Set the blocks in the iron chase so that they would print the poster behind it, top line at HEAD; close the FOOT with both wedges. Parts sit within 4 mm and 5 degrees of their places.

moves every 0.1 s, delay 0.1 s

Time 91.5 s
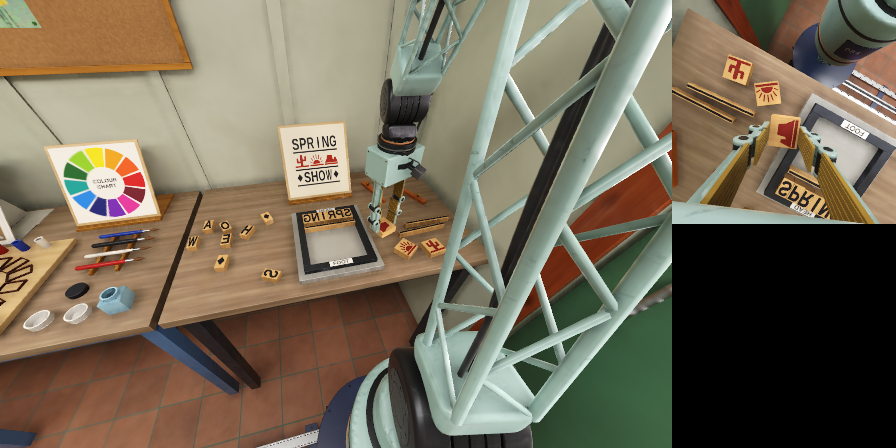C544 R531622380502600500419502441055e534447304 E471543

R469500498500481503500
R469501499499481503500
R469501499499481502500
R468501499499482502500
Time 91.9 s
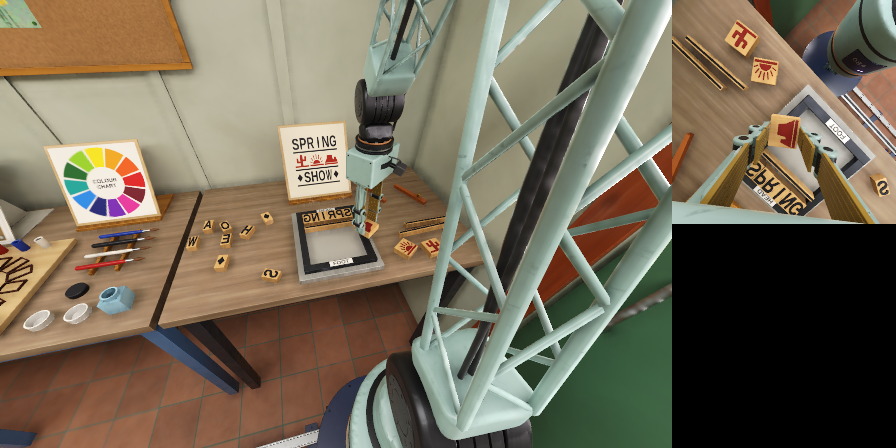C544 R518622380502600500440501420055e530447304 E471543

R469500498500482502500
R469500499500481503500
R469500499499481503500
R469500500499482502500
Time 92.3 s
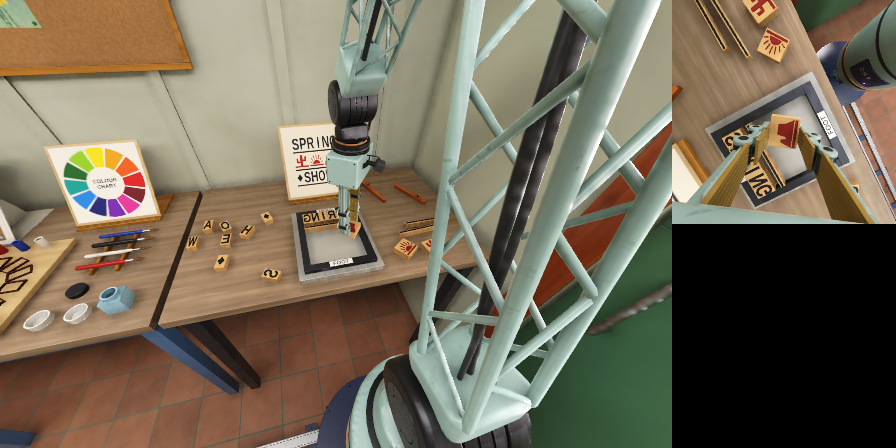C544 R504622379502600500466501406055e525448305 E471543

R469500499500481502500
R469501498500481502500
R469501499499482502500
R471503500499482502500
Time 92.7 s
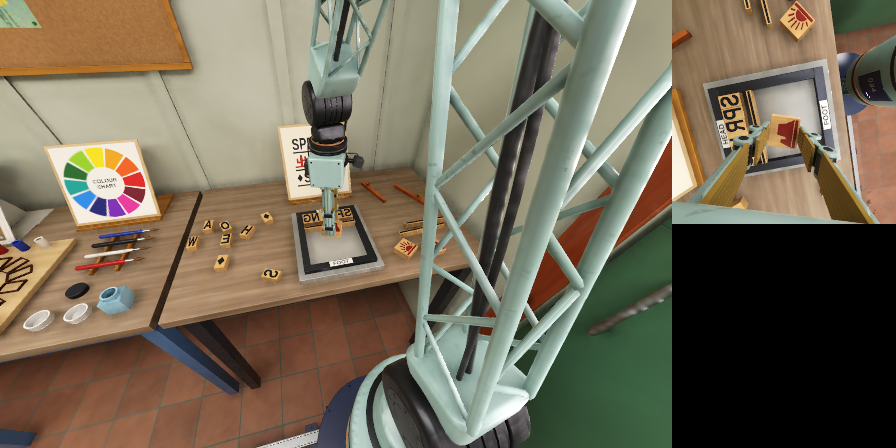C544 R490622378502600501494501400055e520449306 E471543

R475506499499482502500
R483510499500486502500
R492511500500491502500
R498510501500496502500
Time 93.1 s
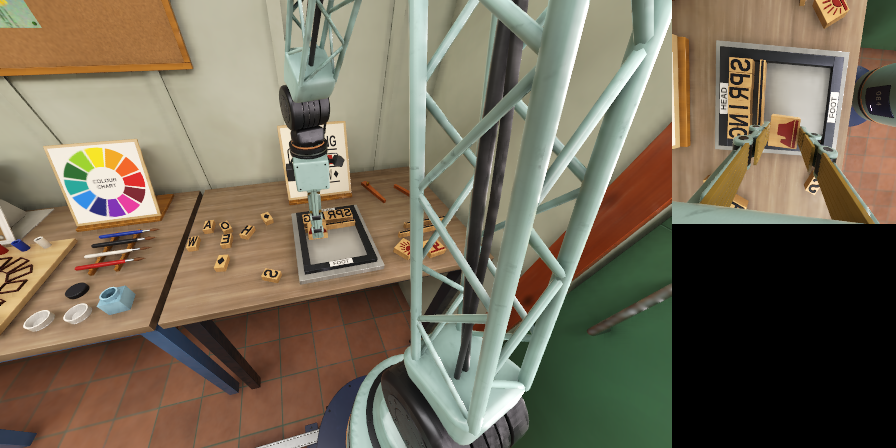C544 R480625377502600500521500402055e514451310 E471543

R500507501
R500504500
hold
hold
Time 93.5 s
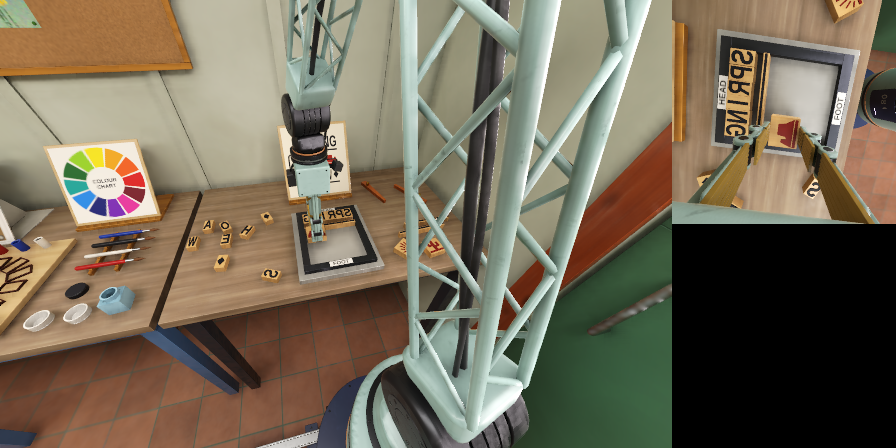C544 R479628377500600500523500403055e513451312 E471543

hold
R500504500
R500508500
R499512500
